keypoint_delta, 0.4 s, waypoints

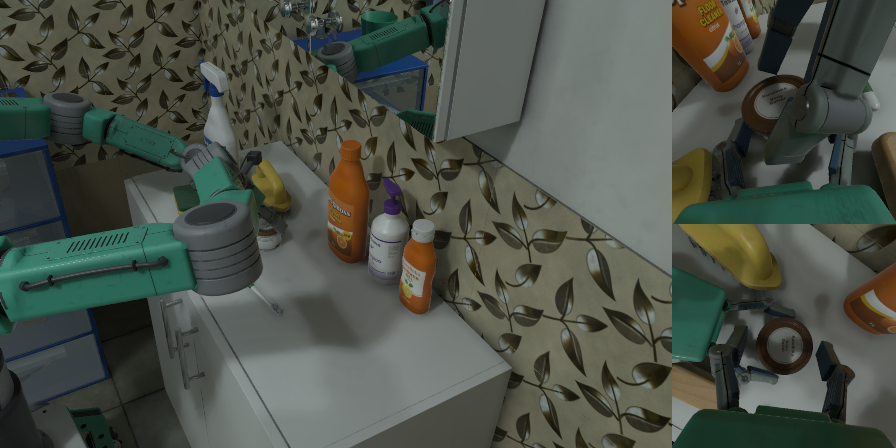R -127 769 1071, 35 82 45, 79 0 -61, 82. L -128 810 1072, 67 42 -61, -68 0 -74, 82. Camera 1679, 2 59 81, 100 -3 0

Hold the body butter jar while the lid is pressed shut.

R490473487500499499500499499 L482478516497512503497512503
